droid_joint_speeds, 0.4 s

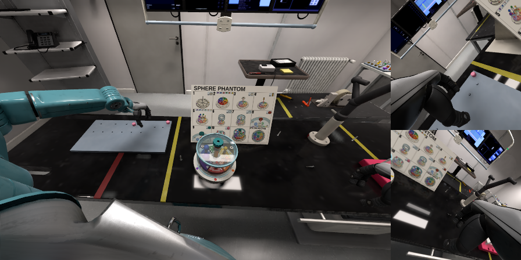R joints 64 84 -62 135 58 -69 56, 393 -326 201, 0 1 -100, 100 0 0, 40, tips 15 19 125, 21 74 125, 4 75 125. L joints 95 81 -112 99 61 -40 43, 475 479 110, 1 1 -100, -99 -16 -1, 51, tips 15 -14 124, 24 -79 125, 6 -80 125. Torso joints 453. Base. Head 23 45. Camera 103 32 562, 65 27 -71, 39 -92 0

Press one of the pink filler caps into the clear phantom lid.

[0.00, 0.00, 0.00, 0.00, 0.00, 0.00, 0.00, 0.58, 0.000, 0.000, 0.000, 0.000, 0.000, 0.000, 0.000, 0.000, 0.000, -0.03, -0.21, -0.10, -0.33, -0.38, -0.44, 1.25, 0.47, 0.000, 0.000, 0.000, 0.000, 0.000, 0.000, 0.000, 0.000, 0.000, -0.001, 0.000, 0.000, 0.000, 0.00, 0.00]
